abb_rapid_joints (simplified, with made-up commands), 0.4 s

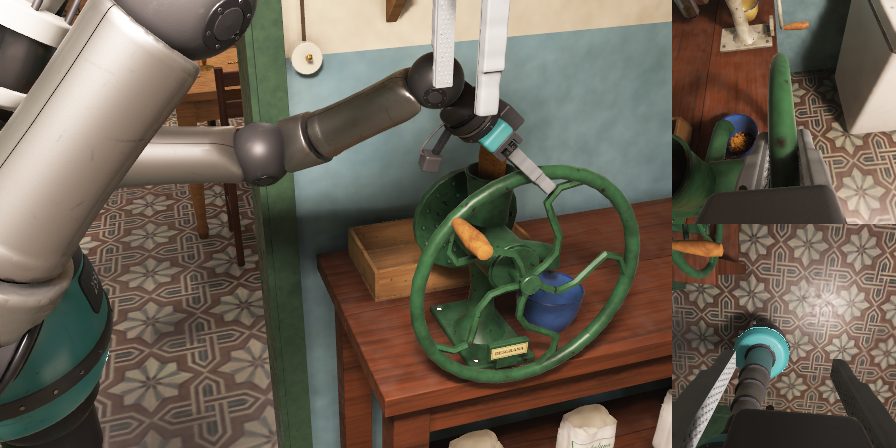R joints 143 6 -136 40 -31 111 -157, 439 -108 585, 0 0 -100, 0 -100 0, 80. L joints 74 16 -44 68 30 -81 31, 670 115 369, 72 1 -70, 0 -100 -2, 20. Torso joints 330. Camera 195 -621 743, 21 86 -46, 97 -25 -3
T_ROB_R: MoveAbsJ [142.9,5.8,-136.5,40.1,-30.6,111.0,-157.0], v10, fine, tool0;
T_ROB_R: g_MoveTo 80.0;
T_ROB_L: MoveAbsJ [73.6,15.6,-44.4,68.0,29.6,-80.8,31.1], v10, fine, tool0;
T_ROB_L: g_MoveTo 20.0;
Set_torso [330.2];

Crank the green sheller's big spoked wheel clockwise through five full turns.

T_ROB_R: MoveAbsJ [142.1,5.3,-136.6,38.6,-30.7,111.6,-157.6], v20, fine, tool0;
T_ROB_L: MoveAbsJ [76.0,13.0,-44.4,60.1,29.3,-76.4,28.7], v80, fine, tool0;
T_ROB_L: g_MoveTo 0.0;
